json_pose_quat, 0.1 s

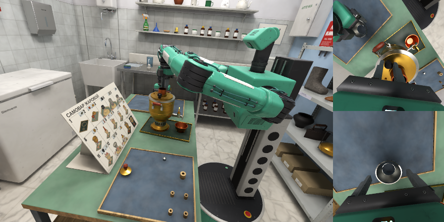R 563 -237 89, 0 0 -100, -98 21 0, 102. L 549 -49 248, 0 0 -100, -49 87 0, 27. Base. Camera 557 852 541, -3 -90 -44, -100 0 8
{"right": {"position": [0.563, -0.237, 0.089], "rotation": [0.000, 0.628, -0.778, -0.002], "gripper": 0.102}, "left": {"position": [0.549, -0.049, 0.248], "rotation": [0.000, 0.252, -0.968, 0.000], "gripper": 0.027}, "base": [0.000, 0.000, 0.000]}

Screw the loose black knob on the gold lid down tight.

{"right": {"rotation": [0.000, 0.628, -0.778, -0.001]}, "left": {"position": [0.549, -0.049, 0.255], "rotation": [0.001, 0.425, -0.905, -0.001]}}
